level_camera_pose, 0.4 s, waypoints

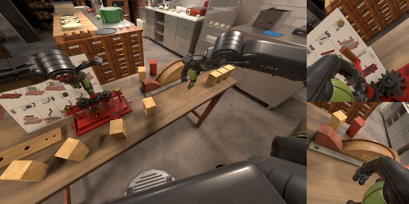R 161 311 390, 0 100 0, -24 0 97, 38, tips 15 20 125, 24 73 125, 7 73 125, -10 40 66, -22 39 59. L -304 337 362, 0 100 4, 54 4 -84, 15, tips 16 -30 124, 24 -61 125, 6 -59 125, -10 -43 56, -22 -42 51. Base. Camera 1318, 0 76 66, 100 0 0
R540578348500600500476500597038t500500500i500500500m500500500r500500500l500500500 L424584340500600504554504416015t500500500i500500500m500500500r500500500l500500500 B500500500

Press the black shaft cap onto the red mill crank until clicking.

R540578348500600500477500597038t500500499m500499500 L424585340500600504554504416000t500485496i499508497m500509496r500500499
